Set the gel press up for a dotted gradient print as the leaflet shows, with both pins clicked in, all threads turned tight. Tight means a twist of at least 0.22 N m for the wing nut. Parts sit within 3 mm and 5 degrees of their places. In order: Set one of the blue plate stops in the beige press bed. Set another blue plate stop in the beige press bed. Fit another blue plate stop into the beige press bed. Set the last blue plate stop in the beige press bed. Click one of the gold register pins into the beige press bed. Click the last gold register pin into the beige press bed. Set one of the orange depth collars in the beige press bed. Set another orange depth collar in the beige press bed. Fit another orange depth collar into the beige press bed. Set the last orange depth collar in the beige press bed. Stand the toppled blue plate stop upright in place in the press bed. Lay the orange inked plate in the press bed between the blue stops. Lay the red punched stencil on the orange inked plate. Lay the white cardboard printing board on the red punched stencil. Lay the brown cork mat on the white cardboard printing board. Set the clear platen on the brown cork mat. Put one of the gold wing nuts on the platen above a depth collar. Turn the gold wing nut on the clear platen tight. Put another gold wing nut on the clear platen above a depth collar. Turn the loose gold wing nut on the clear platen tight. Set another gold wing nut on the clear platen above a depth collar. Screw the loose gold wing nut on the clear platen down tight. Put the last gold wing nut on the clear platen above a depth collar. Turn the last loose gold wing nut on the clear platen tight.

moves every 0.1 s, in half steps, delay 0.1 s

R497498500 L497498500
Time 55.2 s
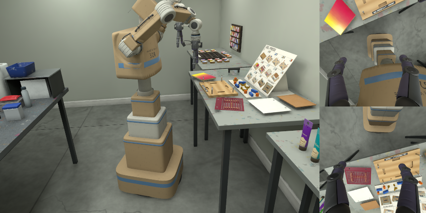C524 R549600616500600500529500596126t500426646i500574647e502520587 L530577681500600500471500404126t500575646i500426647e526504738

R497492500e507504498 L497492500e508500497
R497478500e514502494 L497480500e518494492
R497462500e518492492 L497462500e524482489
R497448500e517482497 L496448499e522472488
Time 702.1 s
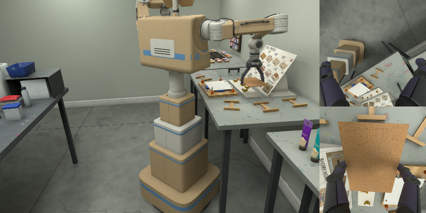C524 R637632609500600499400500492121t500428647i500565646e643541561 L508582761500600500555500583126t500601627i500397629e464506730

R439498580
R430498579
R424500574
R419500567
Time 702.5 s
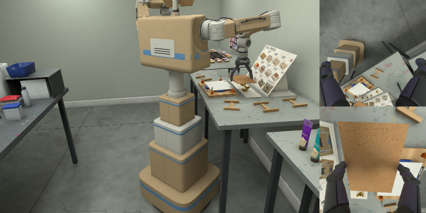C524 R624632626500600500400500493121t500428647i500565646e643540582 L508582762500600500555500583126t500601627i500397629e464506730

R417500560e467492598
R416502559e456484601
R417502557e456490592
R417504557
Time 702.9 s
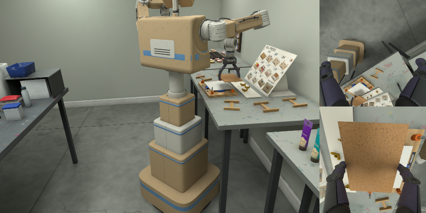C524 R608633639500600499400500493121t500428647i500565646e637538603 L508582762500600500555500583126t500601627i500397629e464506730

R430518544504500501500
R450538527510500501500
R469544513514500502500
R483542503514500502500
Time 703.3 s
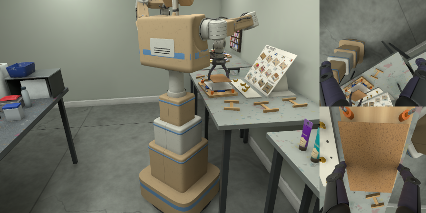C524 R593637650500600502400500493121t500428647i500565646e629542617 L507582762500600500555500583126t500601627i500397629e464506730

R493528499510500501500
hold
R500500497
hold
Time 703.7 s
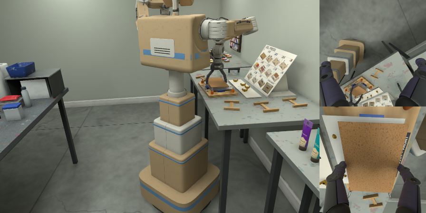C524 R591644651499600509400500493121t500428647i500565646e629548617 L508582762500600500555500583126t500601627i500397629e464506730

hold
hold
R501498496
R503498494
hold
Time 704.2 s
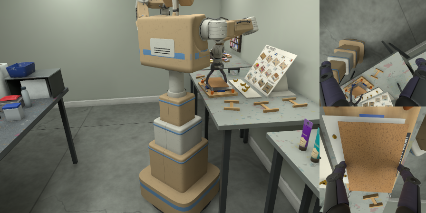C524 R591644651499600509400500493121t500428647i500565646e629548617 L508582762500600500555500583126t500601627i500397629e464506730

hold
R500498497
hold
hold
R500498497
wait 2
R500498497501500499500
R503502497503500497500
R503504497501500496500
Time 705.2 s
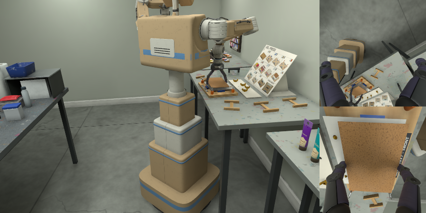C524 R591644650500600509400501493121t500428647i500565646e629548617 L508582762500600500555500583126t500601627i500397629e464506730

R501506496501500496500
R500506497
R500508497
R500508497501500499500
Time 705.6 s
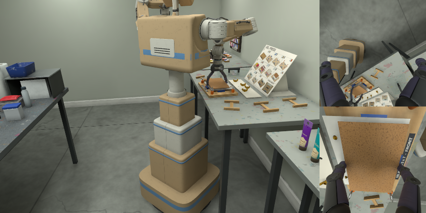C524 R592646650502599510400503493121t500428647i500565646e629549617 L508582762500600500555500583126t500601627i500397629e464506730

R500508497
R500506497
R500496497
hold
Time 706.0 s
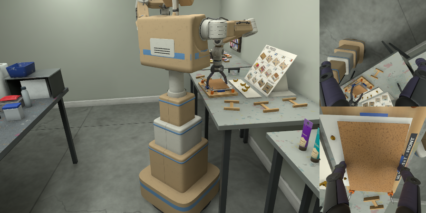C524 R592647650502599510400503493121t500428647i500565646e629551617 L508582762500600500555500583126t500601627i500397629e464506730

Rt500520505i500464502
hold
hold
Rt500522505
Rt500517504i500473503
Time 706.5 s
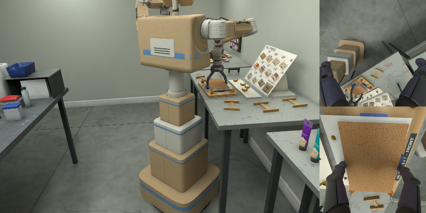C524 R592647650503599510400503493122t500427647i500565647e629550618 L508582762500600500555500583126t500601627i500397629e464506730

Rt500505502i500491502
Rt500499500i500501500
Rt500497499i500503500
Rt500496498i500505500
Rt500492495i500513497
Rt500496498i500514497
Rt500500499i500509498
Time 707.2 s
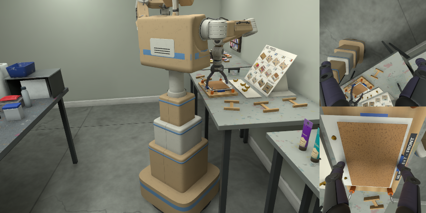C524 R592647650503599510400503493126t500422644i500572646e628550618 L508582762500600500555500583126t500601627i500397629e464506730

Rt500502501i500501499
Rt500502501i500497501
R500498497
hold
hold
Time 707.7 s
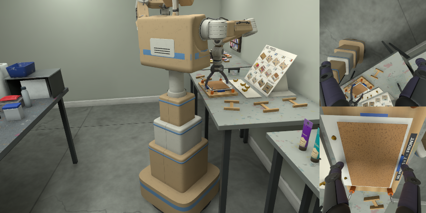C524 R592647650503599510400504493126t500421644i500578644e628550618 L508582762500600500555500583126t500601627i500397629e464506730

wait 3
R503492500493500502500
R506488500489500503500
R506484500486498503500
R504486498486498503500
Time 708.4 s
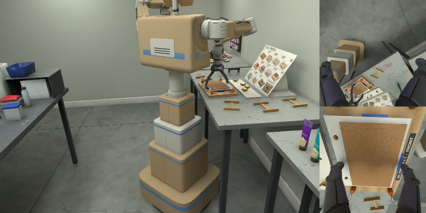C524 R592646651502600506400502493126t500422644i500578645e628549618 L508582762500600500555500583126t500601627i500397629e464506730

R503488500
hold
hold
hold
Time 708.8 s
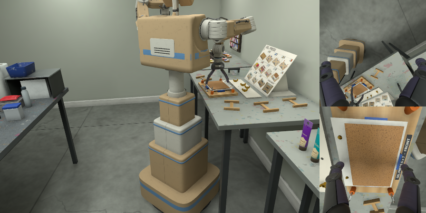C524 R593644651500600500400500492126t500422644i500578645e627548620 L508582762500600500555500583126t500601627i500397629e464506730

Rt500511502i500487502
hold
Rt500510501
Rt500507500i500495500
Rt500507500i500495500
